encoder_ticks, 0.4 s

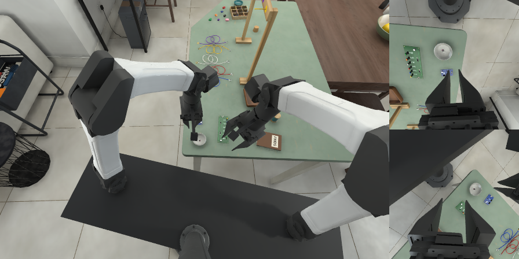R joints 33 13 107 60 70 74, 268 -49 167, -18 29 -94, 66 74 11, 52. L joints 34 21 102 55 96 55, 327 98 114, 8 7 -99, -36 93 4, 20. Camera 15 14 726, 44 10 -89, 23 -97 0
2421,2197,3264,2726,2842,2885,52,2434,2287,3214,2673,3140,2672,20

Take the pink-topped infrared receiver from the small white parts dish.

2381,2171,3371,2628,2765,3012,52,2486,2313,3242,2619,3164,2826,20
